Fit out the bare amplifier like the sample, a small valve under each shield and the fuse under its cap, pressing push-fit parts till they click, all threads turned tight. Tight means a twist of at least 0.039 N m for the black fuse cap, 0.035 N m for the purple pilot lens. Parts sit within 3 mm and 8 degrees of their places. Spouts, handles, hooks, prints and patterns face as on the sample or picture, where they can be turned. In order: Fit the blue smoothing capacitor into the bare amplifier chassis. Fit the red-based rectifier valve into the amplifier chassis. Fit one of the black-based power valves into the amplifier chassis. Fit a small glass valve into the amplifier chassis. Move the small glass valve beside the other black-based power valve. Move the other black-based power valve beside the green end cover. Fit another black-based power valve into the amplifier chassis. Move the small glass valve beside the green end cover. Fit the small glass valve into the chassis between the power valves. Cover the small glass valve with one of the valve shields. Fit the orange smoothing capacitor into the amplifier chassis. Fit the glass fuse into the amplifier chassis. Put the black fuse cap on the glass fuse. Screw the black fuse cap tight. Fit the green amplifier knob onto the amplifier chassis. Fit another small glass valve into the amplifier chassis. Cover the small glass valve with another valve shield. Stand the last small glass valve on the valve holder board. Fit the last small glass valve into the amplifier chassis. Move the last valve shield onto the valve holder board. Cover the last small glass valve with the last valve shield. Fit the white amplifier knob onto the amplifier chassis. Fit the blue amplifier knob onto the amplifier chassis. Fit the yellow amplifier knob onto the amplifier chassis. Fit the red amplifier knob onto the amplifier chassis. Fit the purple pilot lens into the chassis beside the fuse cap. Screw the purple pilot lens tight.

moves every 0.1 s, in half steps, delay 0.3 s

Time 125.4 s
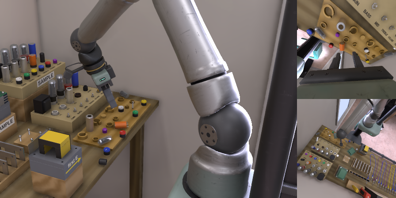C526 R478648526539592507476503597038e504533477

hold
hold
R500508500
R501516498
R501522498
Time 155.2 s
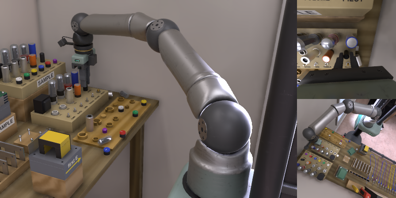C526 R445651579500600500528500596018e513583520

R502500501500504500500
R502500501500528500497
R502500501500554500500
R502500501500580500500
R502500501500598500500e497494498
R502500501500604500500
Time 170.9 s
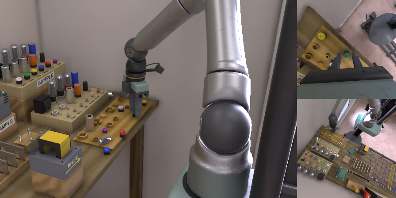C526 R493662546500600500545500411034e547544505

hold
hold
hold
R500498500
R496488500
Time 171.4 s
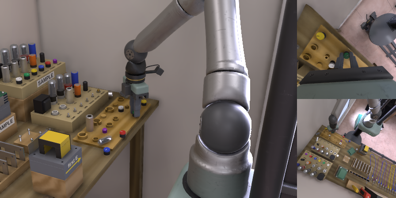C526 R493663546500600500545500411018e547544505

R487474499
R462454492e490486489
R434438488e477486488
R408444484e455492492
R391460477e438504500
R384480477e431518508
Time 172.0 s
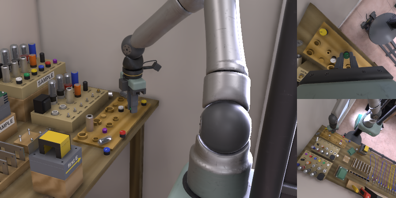C526 R489657545500600500545500411018e546542503

R385494478500498500500
R390502479
R399502480
R424500485e451526506
R453500491
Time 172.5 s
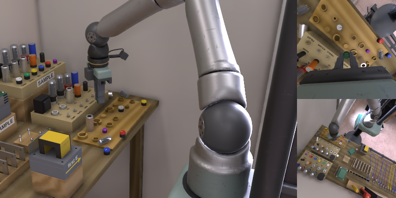C526 R457648539501600500546500411018e525546504

R481500497
R494500498
hold
hold
R498506499500496500500
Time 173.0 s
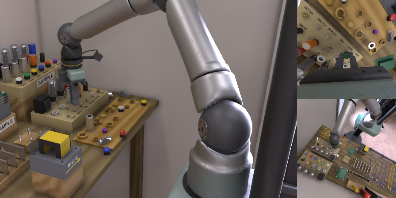C526 R442648536501600500546500411018e517550505

R498512499500494500500
R498514499
R500514500
R500514500
R500516500
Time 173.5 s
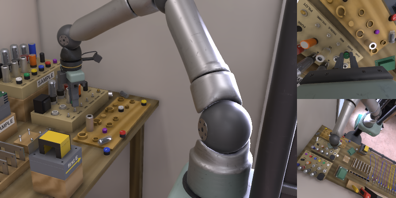C526 R442650536500600500548500413018e517551505

R500520500
R502524501
R500526500
R500536500
R500538500
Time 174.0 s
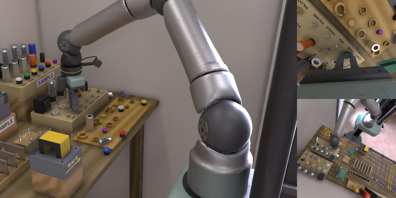C526 R442654536500600500548500413018e515553506

hold
R500538500
hold
R500534500
R496504502500500500500
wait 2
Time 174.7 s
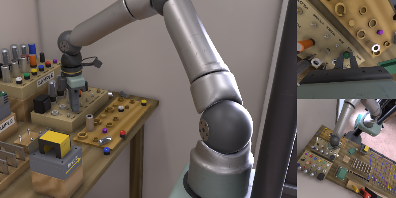C526 R442654536500600501548501412018e515553506

hold
hold
R496504502500500500510
R496504502500500500509
hold
hold
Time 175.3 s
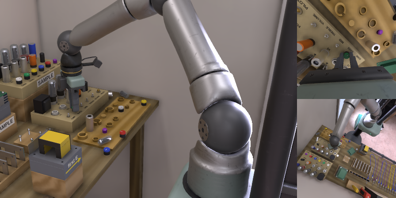C526 R442654536501600500548500412018e515553506

R500494500
R500484500
R503468499502500501500
R505454496506498502500
R517452485518492502500e521446464
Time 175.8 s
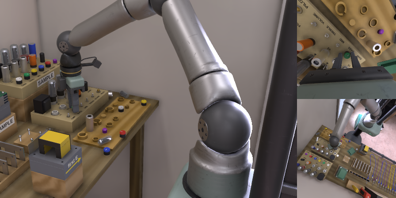C526 R441654536501600500548500412027e515552505

R533466467537484502500e526420434
R551480450549478498507e514408404
R565490432550478489500e496416388
R576502423541484474500e480442402
R585516417523496457500e466478442
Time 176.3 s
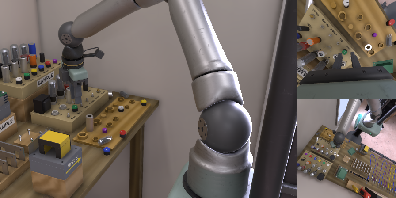C526 R447643531498598520556518419027e520535490

R581534422508508448500e452510486
R572552430496514447500e438538522
R553556444490514456500
R529544469491510473500
R513528487496504488500
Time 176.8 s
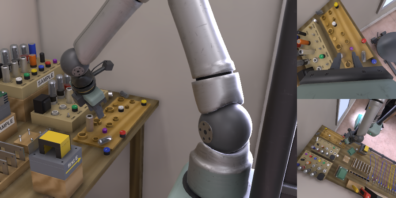C526 R467648510527586543567515428034e510531478

R505512496498502496500
hold
hold
R499510497
R500520496500498500500
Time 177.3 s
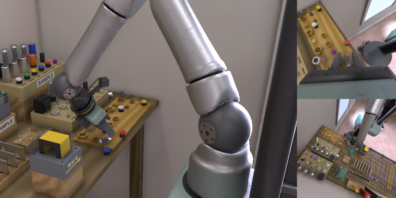C526 R473656504544582537564500424034e503536482

R499524497
R501522498
R500520500
R500514500
R500506500
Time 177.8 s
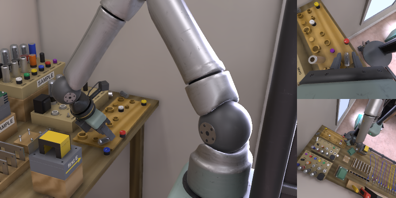C526 R473660504543582537565500424034e501539483

R500502500500500500466
hold
hold
hold
R500498500
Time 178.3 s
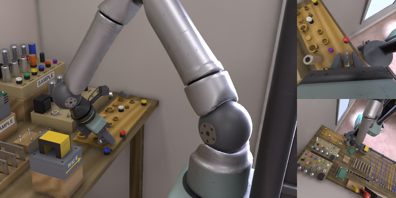C526 R473662504543582537565500424018e500540484

R502492501500496500500
R503484502500490500500
R506484506497474501500e524480492
R508488510497460501500e530476491
R510494514500452500500e526476486
R509498513502450501500e522478484
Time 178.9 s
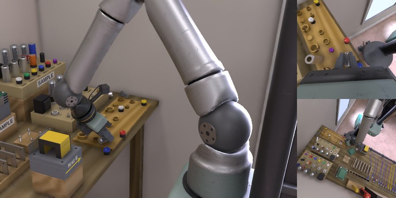C526 R474660504541582540570500428018e503537482

R508500510502462501500
R506500506501478498500
R501500503501490498500
hold
hold
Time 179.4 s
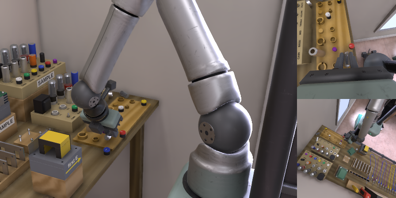C526 R476659507523582552591500459018e508532479

R500500500500500500500
R500502500
R500508500
R501514498
R501514498
R500512500
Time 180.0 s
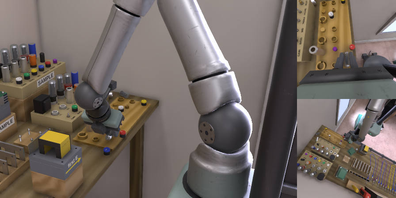C526 R476659507521582553593500464018e508532479

R499508502
R500504500
hold
hold
R500502500500500500512
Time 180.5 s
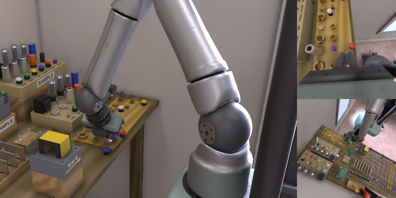C526 R476662507521582553593500463018e506534481

hold
hold
hold
R500494500
R500484500
R499474497497500501500
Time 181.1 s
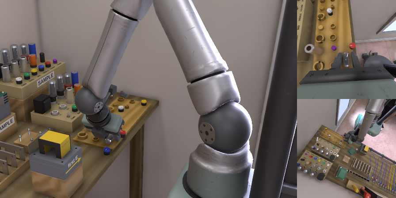C526 R476663507521582553593500463030e506534481

R499466494491500503500
R496472488478500508504
R494490477462500514500e559480505
R489500476459500516500
R490502482470500514500
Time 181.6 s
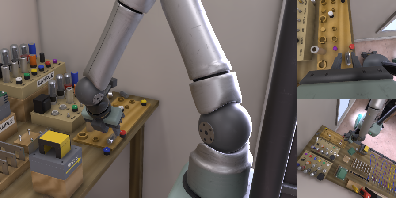C526 R476656505519587546593500464034e513528477

R491502487481500507500
R497502493491500503500
hold
hold
hold
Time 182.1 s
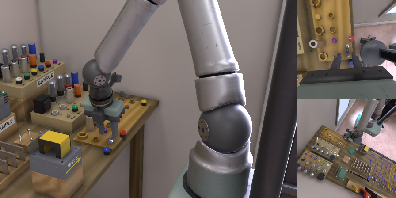C526 R474656501509597524593500464034e522527480

R506510502500502500500
R510520499501504498500
R507526500
R501524498
R500520500
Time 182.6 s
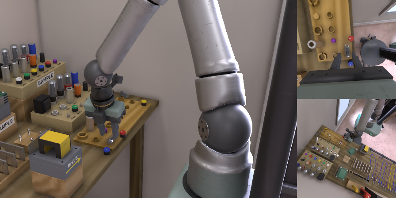C526 R475658501510597524593500462034e522527480

R500514500
hold
R500502500500500500466
hold
hold
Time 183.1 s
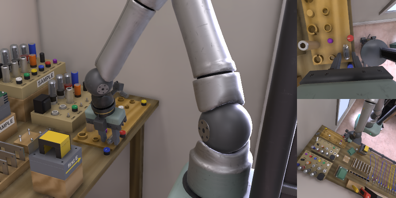C526 R475663501510596524592500462034e518530483

hold
R500498500
R499488502499502502500
R495472504498502506500
R484450514496508517500e549474479
R469430523492516531500e568468472
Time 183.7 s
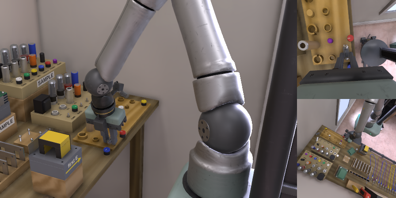C526 R475662501510597524592500461018e519530483

R455422533486522543500e576472478
R445426541484528551500e579486496
R442446546480532554500
R441468548477534554500
R440484549475536553500
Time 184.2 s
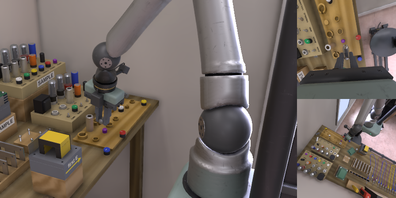C526 R465644508482597516581523446018e536523477

R443492549476538551500
R443494549476542551500
R445494548474544552500
R446494551474544552500
R446494551473546554500
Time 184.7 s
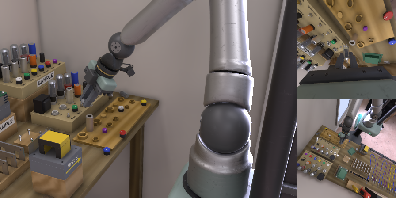C526 R450638522442581510539539416018e549533492

R446494551471546555500e518578569
R449496550472544558500e516594572
R454510546473538556500
R461524539476532551500
R474530526484520535500
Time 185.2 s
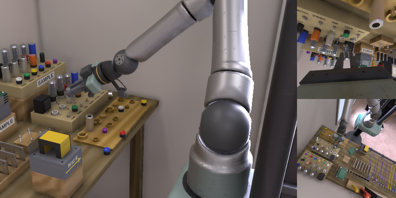C526 R435636536415547525483520404018e555552511

R486530510491510518500
R494518501
hold
hold
R499500497500500500500
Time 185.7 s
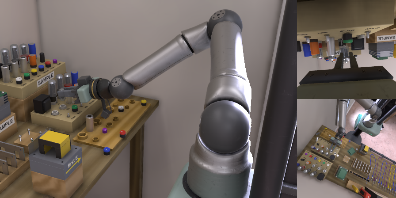C526 R429642543410526535464500407018e557577523

hold
R500500500
R500502500
R500506500
R500512500
R500514500
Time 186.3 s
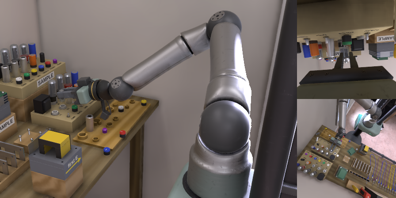C526 R429642543410526535464500407018e557577523

R501514498
R501514498
R500516500
R499518502
R500522500
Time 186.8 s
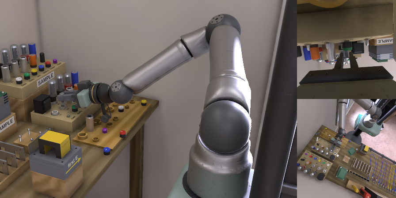C526 R429646542410526535464500407018e557580524

R500526500
R500534500e492514505
R500536500e491508503
Re489506502
R496504502498500499500
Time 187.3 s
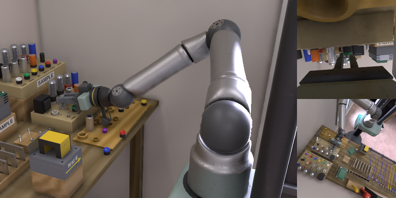C526 R429647542409523536464501407018e558583525

hold
hold
hold
hold
R499502502
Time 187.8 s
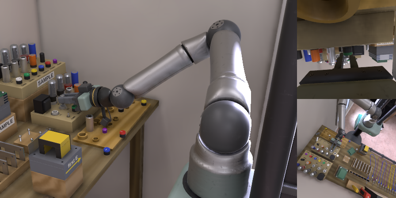C526 R429647542409523536464500407018e558584525

R499500502
R500500500500500500510
hold
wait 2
R500498500
R500488500
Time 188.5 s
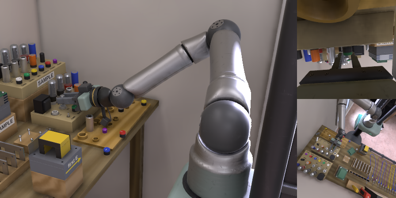C526 R429647542409523535464500407028e558583525

R500476500
R503460499502500497500
R505450496503498492500
R510460488504496476500
R520482480507492459500
R528500471510486444500
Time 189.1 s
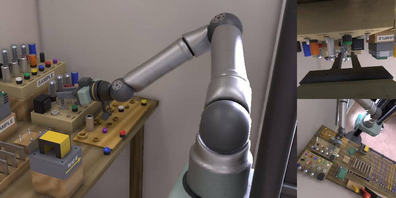C526 R430639542410525535464502407028e558574522

R539512468510482433510
R542512465508478429500
R543510463505474429500
R544508464501470432500
R545508463498466432500e432460425
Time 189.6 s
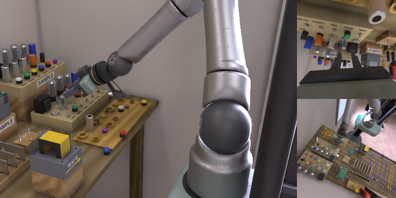C526 R438639534430566527486524404038e541537497

R549508465495464435500
R549512468492464435500
R544524469489466443500
R536536473488470452500
R522538484492480469500
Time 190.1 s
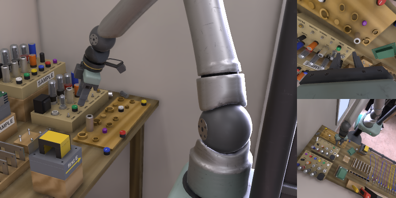C526 R451640524476597509531516406038e524527480

R510530492495490485500
R505518496
hold
hold
hold
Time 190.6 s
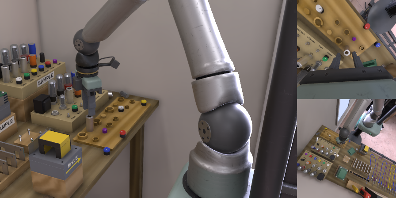C526 R457648520500600500547500412038e516531484

R500508500
R500518500
R500526500
R503526499
R503526499498498499500
R500522500
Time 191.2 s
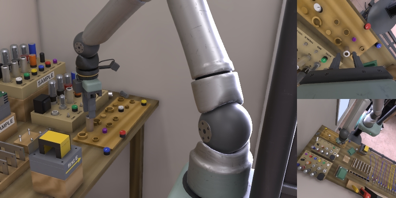C526 R456650520500600500547501412038e515532484

R497516501500500500500e497510512
R500512500
hold
R500502500500500500462
hold
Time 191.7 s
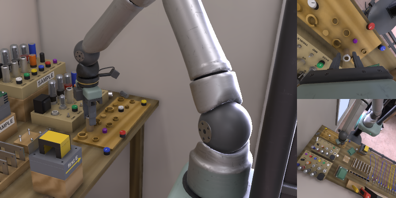C526 R457657520500600500548500412038e513535488

hold
hold
R500498500
R500488500
R498476503
R485456512
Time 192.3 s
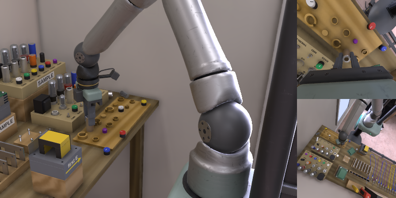C526 R457657520500600500548500412023e513535488

R469438525
R452426541
R439422551
R430428557e477526521
R430438557e468536527
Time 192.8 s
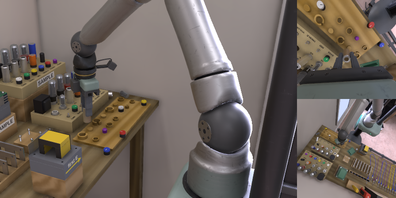C526 R453648523500600500548500412023e515533486

R438462555e461542527
R446486546e460546524
R464508529e471536519
R483518515
R494514506
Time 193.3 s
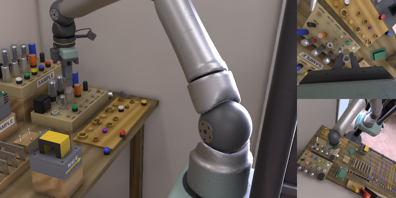C526 R434630539500600499548499412023e505544493

hold
hold
hold
R499508502
R499514502501500498500
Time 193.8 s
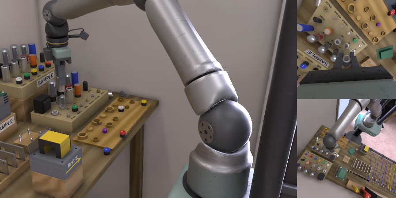C526 R431632542500600500548500412023e503547494

R500516500
R498514499
R500514500
R500516500
R500524500
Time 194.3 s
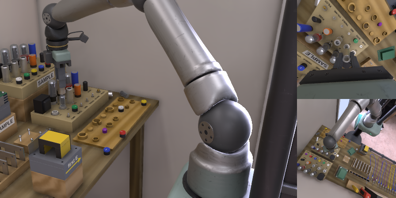C526 R430636542501600500548500412023e502548495

R500534500
R500538500
R500538500
R500538500
R500538500
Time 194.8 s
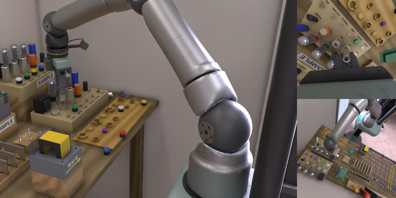C526 R430643542501600500548500412023e500551496

R500538500e500516512
R500542500
R500544500
hold
hold
